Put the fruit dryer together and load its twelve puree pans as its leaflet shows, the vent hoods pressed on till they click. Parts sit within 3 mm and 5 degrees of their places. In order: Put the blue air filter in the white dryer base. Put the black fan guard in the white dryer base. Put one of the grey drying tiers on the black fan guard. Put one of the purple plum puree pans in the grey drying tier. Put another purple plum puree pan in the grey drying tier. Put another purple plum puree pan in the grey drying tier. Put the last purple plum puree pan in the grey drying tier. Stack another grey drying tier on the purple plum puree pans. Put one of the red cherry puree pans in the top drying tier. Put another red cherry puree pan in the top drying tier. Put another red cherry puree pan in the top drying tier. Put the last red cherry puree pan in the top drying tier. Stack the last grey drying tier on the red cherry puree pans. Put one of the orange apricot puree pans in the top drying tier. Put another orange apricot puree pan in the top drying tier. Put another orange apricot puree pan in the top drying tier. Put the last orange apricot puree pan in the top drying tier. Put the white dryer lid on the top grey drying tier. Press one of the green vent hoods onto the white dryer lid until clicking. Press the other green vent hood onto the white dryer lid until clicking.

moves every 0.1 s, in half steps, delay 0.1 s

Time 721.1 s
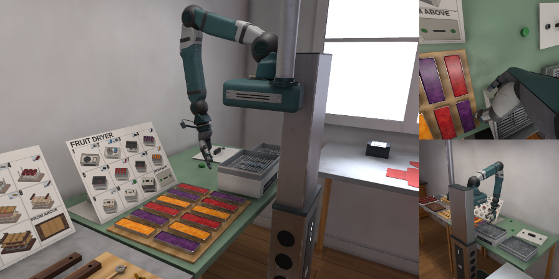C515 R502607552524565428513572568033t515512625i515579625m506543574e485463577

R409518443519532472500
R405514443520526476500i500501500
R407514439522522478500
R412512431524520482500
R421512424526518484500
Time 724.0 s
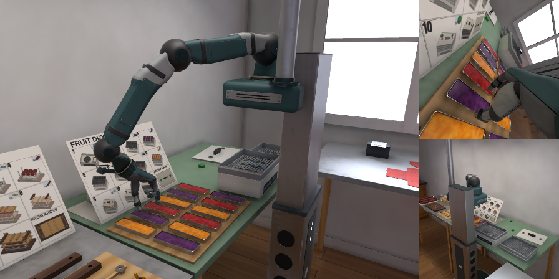C515 R453621485521596480569500573035t515513625i515582625m506544575e475501496

R500538500
R500530500
R500522500
R500516500
R500508500
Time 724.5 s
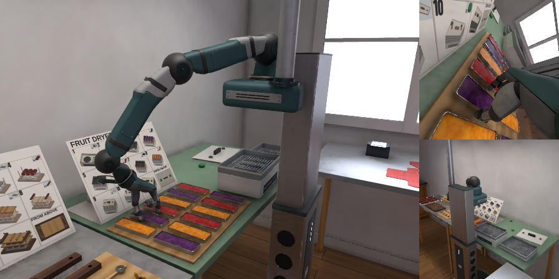C515 R453629485521596480569500573035t515513625i515582625m506544575e476510497

hold
hold
hold
Rt500505500i500495500
hold
Ri500495500
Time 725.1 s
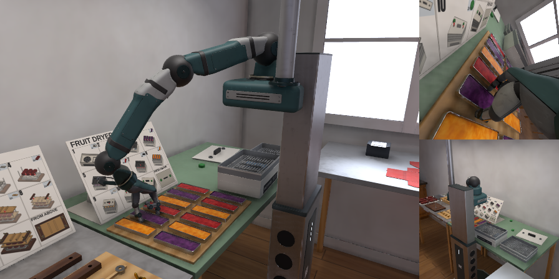C515 R453631485521596480569500573034t515513625i515581625m506544575e477511497

Rt500499500i500495500
Ri500495500
Rt500506499i500495499m500500499
Rt501515497i501491498m500500497
Rt501520496i501486497
Ri502485497m500500497
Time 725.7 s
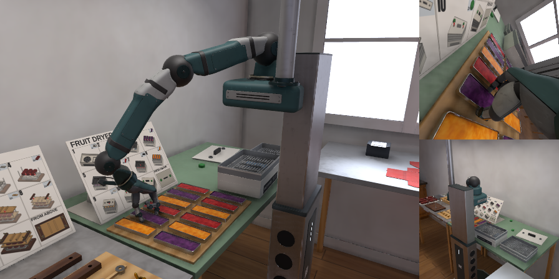C515 R453631485521596480569500573027t515517624i515575625m506544573e477511497

Ri502483497m500500497
Rm500500497
Rm500500497
hold
R500492500m500500497
R500482500
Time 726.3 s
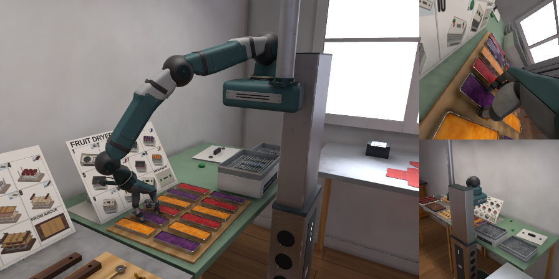C515 R453631485521596480569500573026t516519624i515575625m506544568e477511497

R504462500m500500497
R510442499500498500500
R529428495498494500500m500501498
R557424489496486500500
R584430486494480499500
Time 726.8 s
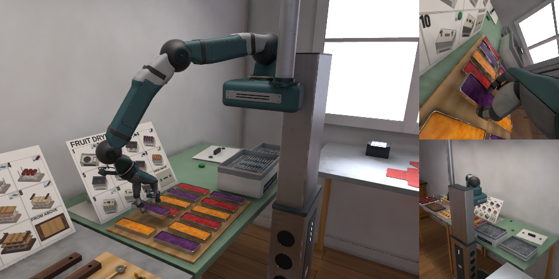C515 R455620485521596479567501574026t516519624i515575625m506544564e475497495

R600440487494478499500
R605446492494476499500
R607448498492474499500
R604450506492474499500
R597454511492476497500
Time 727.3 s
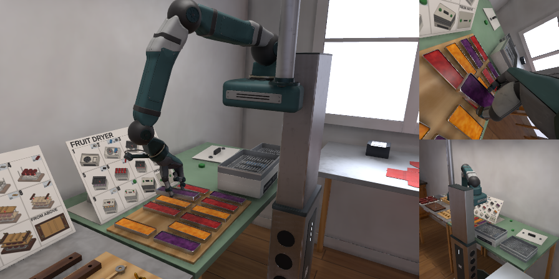C515 R480605482524595478552507585026t516519624i515575625m506545564e484470486

R583458514494478497500
R567466514494482497500
R551474513496486498500
R535482509498490498500
R521488508
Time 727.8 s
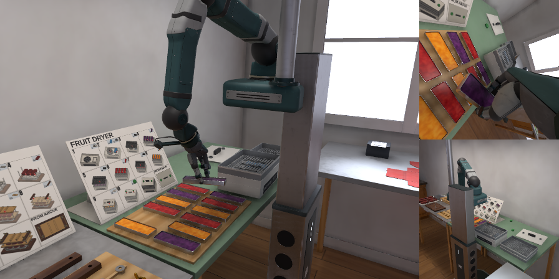C515 R500595485528593478536511593026t516519624i515575625m506545564e493455482

R508494505500498500500
hold
hold
R500500500
hold
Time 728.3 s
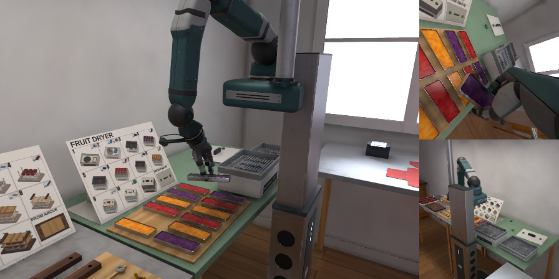C515 R502594486529593478534512593026t516519624i515575625m506545564e495454482

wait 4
B498500497
B490500489
B479500476
B467501462
R504498500 B457502449
